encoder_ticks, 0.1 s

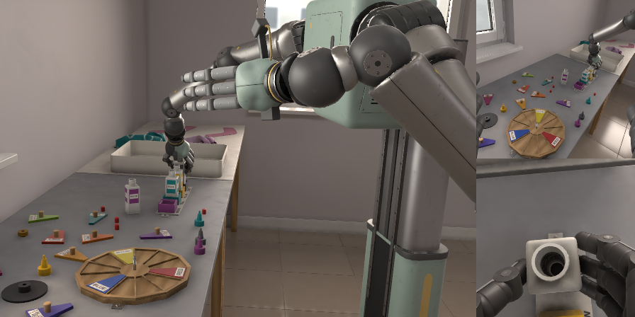R joints 70 62 -125 42 -49 -8 -81, 379 -843 104, -15 -58 -80, -97 24 0, 37, tips 0 -29 145, 23 25 147, 0 26 146, -23 26 146. L joints -16 47 47 136 -69 38 158, 379 224 507, 33 -93 -16, -94 -34 4, 126, tips 0 76 145, 23 -74 147, 0 -74 147, -23 -74 147. Torso joints 889. Base. Camera 526 1053 585, -19 -95 -23, -98 19 4
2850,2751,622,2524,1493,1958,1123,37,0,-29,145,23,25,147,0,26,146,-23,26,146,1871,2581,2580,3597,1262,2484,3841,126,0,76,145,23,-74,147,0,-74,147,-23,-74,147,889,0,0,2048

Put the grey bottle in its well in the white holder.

2817,2730,626,2489,1509,1977,1129,22,0,-16,141,23,17,145,0,21,145,-23,19,145,1871,2580,2581,3597,1262,2485,3841,126,0,76,145,23,-74,147,0,-74,147,-23,-74,147,889,0,0,2048
